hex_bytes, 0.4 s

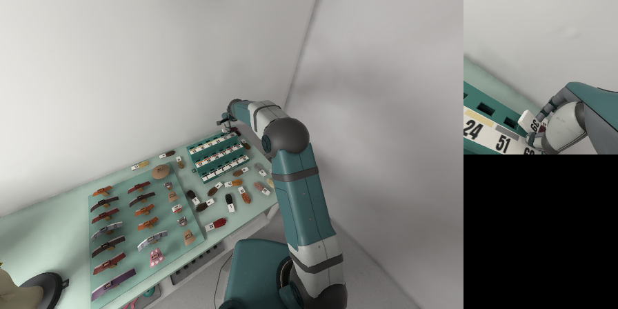R -24 579 674, 2 100 2, -33 -1 94, 10, tips 15 30 124, 15 66 125, 6 44 71. Base. Head 13 50. Camera 715, 0 77 64, 100 0 0

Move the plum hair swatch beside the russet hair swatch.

7953917F4804807830EBE800800800800800800800800800800800800800800
